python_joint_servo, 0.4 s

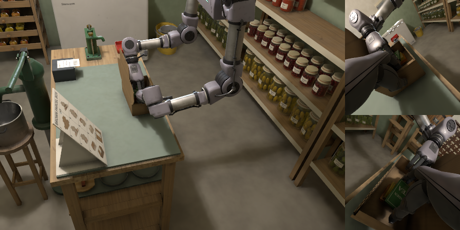R joints 0 -5 85 -148 89 82, 348 -36 860, 0 0 -100, -12 99 0, 96, tips 15 -9 124, 26 102 125, 5 102 126, -11 40 64, -27 37 57. L joints -7 8 85 -124 80 83, 326 100 855, 1 -17 -99, -5 98 -17, 5, tips 15 -41 123, 22 -61 125, 5 -60 124, -12 -43 55, -28 -40 51. Torso joints 599. Base. Camera 518 1134 1726, -22 -72 -66, -97 24 6
right.servo_j([-0.007, -0.088, 1.479, -2.591, 1.559, 1.426])
right.gripper.move(0.096)
right.move_thumb(0.015, -0.009, 0.124)
right.move_index(0.026, 0.102, 0.125)
right.move_middle(0.005, 0.102, 0.126)
right.move_ring(-0.011, 0.040, 0.064)
right.move_little(-0.027, 0.037, 0.057)
left.servo_j([-0.125, 0.139, 1.482, -2.171, 1.394, 1.442])
left.gripper.move(0.005)
left.move_thumb(0.015, -0.041, 0.123)
left.move_index(0.022, -0.061, 0.125)
left.move_middle(0.005, -0.060, 0.124)
left.move_ring(-0.012, -0.043, 0.055)
left.move_little(-0.028, -0.040, 0.051)
torso.move(0.599)
base.move(0.000, 0.000, 0.000)

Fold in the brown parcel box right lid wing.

right.servo_j([-0.030, -0.076, 1.660, -2.574, 1.694, 1.508])
right.move_thumb(0.015, -0.012, 0.123)
right.move_index(0.025, 0.106, 0.125)
right.move_middle(0.005, 0.106, 0.125)
right.move_ring(-0.011, 0.040, 0.066)
right.move_little(-0.027, 0.038, 0.058)
left.servo_j([-0.126, 0.139, 1.482, -2.170, 1.394, 1.442])
left.gripper.move(0.000)
left.move_thumb(0.017, -0.053, 0.119)
left.move_index(0.021, -0.051, 0.121)
left.move_middle(0.005, -0.053, 0.120)
